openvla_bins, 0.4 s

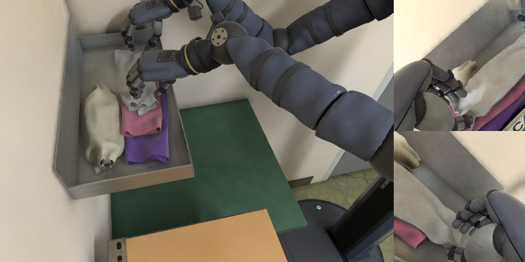R -151 -228 794, -30 60 74, -93 -2 -36, 24, tips 15 27 125, 21 66 125, 4 67 126, -12 67 122, -28 69 109. L -104 -95 661, -33 52 79, 94 30 19, 23, tips 15 -28 125, 21 -66 126, 4 -66 126, -12 -66 122, -27 -69 109. Camera 818, -1 -64 -76

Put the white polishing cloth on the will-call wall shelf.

128 116 114 125 121 134 89 128 126 128 128 130 128 128 130 128 128 130 128 128 130 128 128 118 116 128 122 133 86 128 131 128 128 127 128 128 127 128 128 126 128 128 127 128
